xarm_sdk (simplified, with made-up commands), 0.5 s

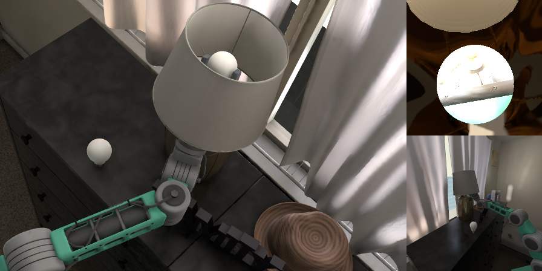R 473 -530 404, 50 -20 84, 53 84 -11, 58. Camera -160 -346 1271, 48 -15 -87, -2 -99 16
arm.set_servo_cartesian([472.7, -529.8, 403.8, -7.5, 31.8, -36.2])
arm.set_gripper_position(449)

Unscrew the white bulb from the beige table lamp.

arm.set_servo_cartesian([472.6, -530.7, 403.7, -8.0, 31.9, -30.3])
arm.set_gripper_position(427)
